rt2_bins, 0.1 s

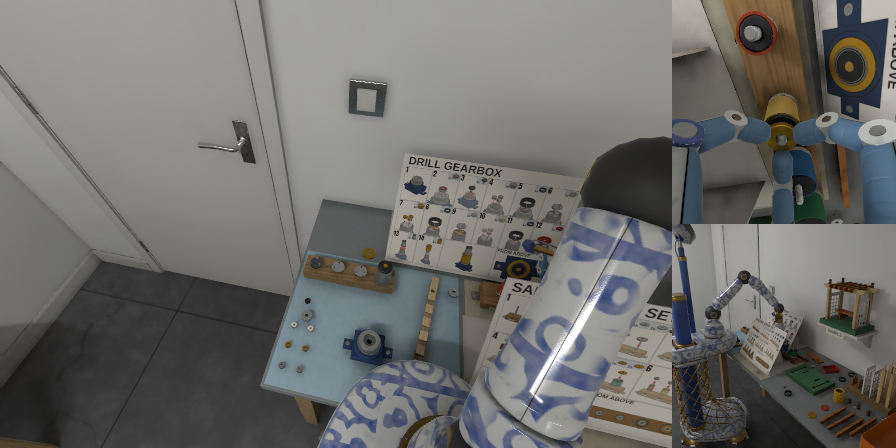R 465 -243 99, 0 -1 -100, 73 -69 1, 22, tips 0 -21 132, 15 8 132, -17 8 132. Base. Camera 15 167 780, 61 13 -78, 20 -98 0

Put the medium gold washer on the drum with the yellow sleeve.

0 128 128 125 128 128 128 242 128 128 128 128 128 128 128 128 128 128 128 128
